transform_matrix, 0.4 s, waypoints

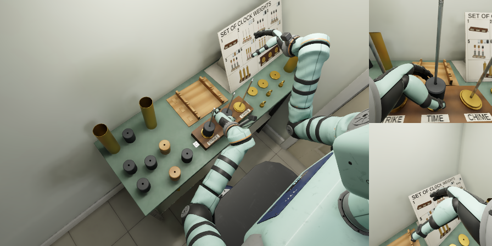R 468 -352 321, 63 44 -64, 57 -82 0, 81, tips 12 -10 103, 20 89 104, 6 90 106. L 399 -194 88, 23 -67 -71, -95 -33 0, 59, tips 13 -4 105, 20 -75 105, 5 -75 106. Base. Camera 186 235 866, 34 -31 -89, -65 -76 2
right matrix: 0.527 0.575 0.627 0.468 0.367 -0.818 0.442 -0.352 0.767 -0.003 -0.642 0.321; gripper: 0.081; thumb: 0.012 -0.010 0.103; index: 0.020 0.089 0.104; middle: 0.006 0.090 0.106
left matrix: 0.232 -0.945 0.230 0.399 -0.667 -0.327 -0.669 -0.194 0.708 0.002 -0.707 0.088; gripper: 0.059; thumb: 0.013 -0.004 0.105; index: 0.020 -0.075 0.105; middle: 0.005 -0.075 0.106
base: 0.000 0.000 0.000

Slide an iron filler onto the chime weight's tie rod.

right matrix: 0.527 0.575 0.627 0.468 0.367 -0.818 0.442 -0.351 0.767 -0.002 -0.642 0.321; thumb: 0.013 -0.011 0.104; index: 0.021 0.089 0.104
left matrix: 0.213 -0.932 0.295 0.395 -0.708 -0.355 -0.610 -0.189 0.673 -0.078 -0.735 0.144; gripper: 0.058; index: 0.020 -0.076 0.105; middle: 0.005 -0.076 0.106
